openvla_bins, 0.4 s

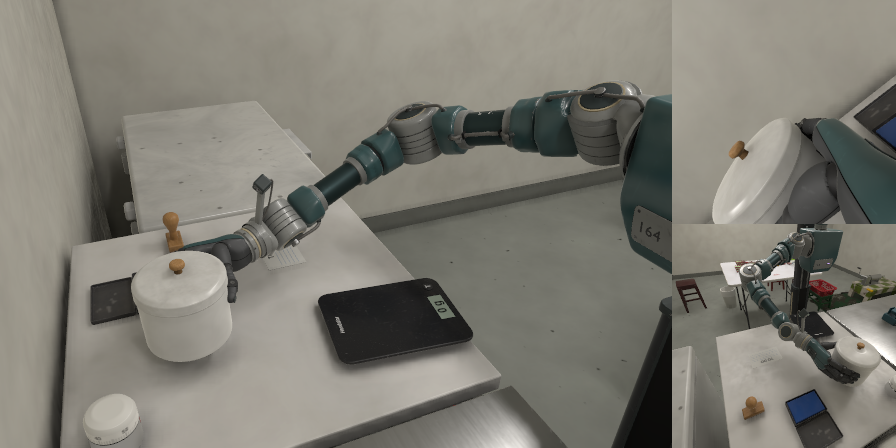R -219 102 775, -9 61 -79, -100 -5 7, 96, tips 14 -19 119, 21 114 119, 3 114 121, -13 112 118, -28 107 100. Camera 581, 0 -87 -50

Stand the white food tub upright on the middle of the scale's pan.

185 117 137 128 120 123 255 128 128 128 128 128 128 128 128 128 128 128 128 128 128 128
